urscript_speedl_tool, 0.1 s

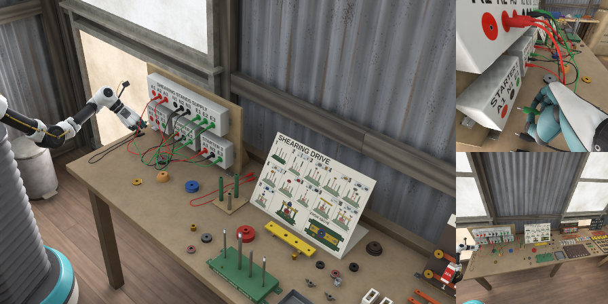R -386 1195 1831, 40 83 39, 64 5 -77, 2, tips 17 34 107, 18 56 108, 7 45 62, -10 43 56, -22 42 51. Base. Camera 1271, 0 59 81, 100 0 0

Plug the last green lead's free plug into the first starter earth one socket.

speedl(in_tool([0.041, 0.160, 0.037, 0.00, 0.00, 0.00]), a=5)
rq_move(255)
set_thumb([0.000, 0.000, 0.000])
set_index([0.000, 0.000, 0.000])
set_middle([0.000, 0.000, 0.000])
set_ring([0.000, 0.000, 0.000])
set_little([0.000, 0.000, 0.000])
set_base([0.000, 0.000, 0.00])
